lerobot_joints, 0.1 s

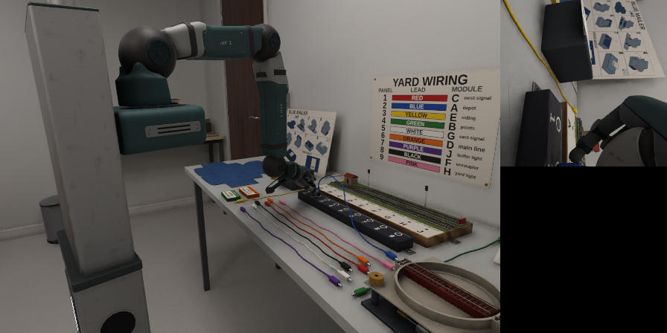R joints -6 76 104 -66 -43, 630 52 55, 59 -34 -73, 72 62 29, 1, tips 13 37 123, 20 61 126, 7 45 63. Torso joints 811. Base. Camera -174 -684 417, 56 79 -24, 81 -59 -4
{"j1.pos": -6.4, "j2.pos": 76.3, "j3.pos": 104.2, "j4.pos": -66.3, "j5.pos": -42.5, "grip.pos": 1, "thumb_x.pos": 12.6, "thumb_y.pos": 36.9, "thumb_z.pos": 123.4, "index_x.pos": 20.5, "index_y.pos": 61.4, "index_z.pos": 126.4, "middle_x.pos": 6.5, "middle_y.pos": 44.7, "middle_z.pos": 62.6, "t1.pos": 811.3, "forward.pos": 0.0, "left.pos": 0.0, "turn_left.pos": 0.0}

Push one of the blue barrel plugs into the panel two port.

{"j1.pos": -7.9, "j2.pos": 71.2, "j3.pos": 111.4, "j4.pos": -68.5, "j5.pos": -42.5, "grip.pos": 2, "thumb_x.pos": 13.1, "thumb_y.pos": 36.6, "thumb_z.pos": 123.2, "index_x.pos": 20.7, "index_y.pos": 60.6, "index_z.pos": 125.9, "middle_x.pos": 6.5, "middle_y.pos": 44.5, "middle_z.pos": 63.3, "t1.pos": 811.6, "forward.pos": 0.0, "left.pos": 0.0, "turn_left.pos": 0.0}
